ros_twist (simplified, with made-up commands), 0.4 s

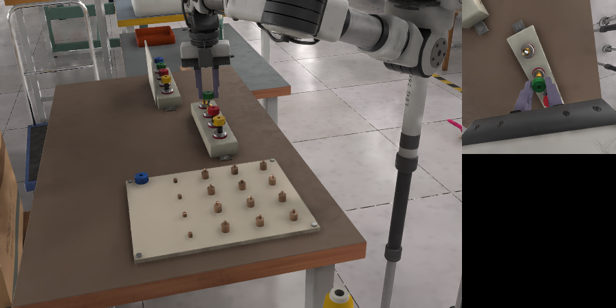R 633 -228 83, 0 1 -100, -98 21 0, 26. Base. Camera 862 936 527, -21 -86 -46, -97 25 -4

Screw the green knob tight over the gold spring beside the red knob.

twist: {linear: {x: 0.000, y: 0.000, z: -0.024}, angular: {x: 0.00, y: 0.00, z: 0.09}}
gripper: {position: 0.020}
cmd_vel: {linear: {x: 0.000, y: 0.000}, angular: {z: 0.000}}
